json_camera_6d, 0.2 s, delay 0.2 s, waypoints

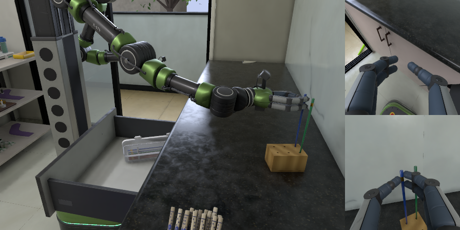R 387 -42 814, 94 12 -32, -34 41 -84, 3, tips 0 -11 146, 12 10 147, -12 9 147. L -7 -204 1593, 72 47 51, 35 39 -85, 20, tips 0 20 145, 12 -18 147, -12 -18 147. Base. Camera 727, -1 -91 -42
{"right": {"position": [0.387, -0.042, 0.814], "rotation": [-0.029, -0.902, -0.430, -0.344, 0.413, -0.843], "gripper": 0.003, "thumb": [0.000, -0.011, 0.146], "index": [0.012, 0.010, 0.147], "middle": [-0.012, 0.009, 0.147]}, "left": {"position": [-0.007, -0.204, 1.593], "rotation": [0.597, -0.793, -0.120, 0.347, 0.391, -0.853], "gripper": 0.020, "thumb": [0.000, 0.020, 0.145], "index": [0.012, -0.018, 0.147], "middle": [-0.012, -0.018, 0.147]}, "base": [0.000, 0.000, 0.000]}

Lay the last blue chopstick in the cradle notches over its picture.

{"right": {"position": [0.387, -0.042, 0.814], "rotation": [-0.029, -0.902, -0.430, -0.344, 0.413, -0.843], "gripper": 0.000, "thumb": [0.000, -0.007, 0.145], "index": [0.012, 0.007, 0.146], "middle": [-0.012, 0.007, 0.146]}, "left": {"position": [-0.007, -0.203, 1.593], "rotation": [0.597, -0.793, -0.121, 0.347, 0.391, -0.852], "gripper": 0.020, "thumb": [0.000, 0.020, 0.145], "index": [0.012, -0.018, 0.147], "middle": [-0.012, -0.018, 0.147]}, "base": [0.000, -0.001, 0.000]}
